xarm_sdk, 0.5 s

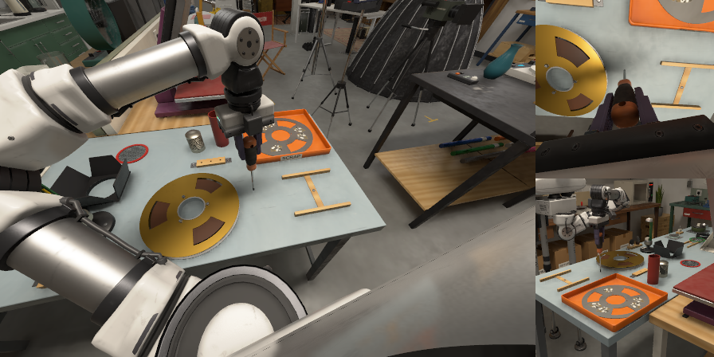R 573 -108 163, 0 -1 -100, 14 -99 1, 32. Base. Camera 242 -28 454, 61 -23 -76, -36 -93 0
arm.set_servo_cartesian([573.4, -108.0, 163.1, 179.6, 0.2, 8.0])
arm.set_gripper_position(246)
base.move(0.0, 0.0, 0.0)

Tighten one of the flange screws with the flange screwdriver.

arm.set_servo_cartesian([573.5, -99.0, 184.2, 179.6, -0.4, 14.2])
arm.set_gripper_position(169)
base.move(-0.1, -0.1, 0.0)
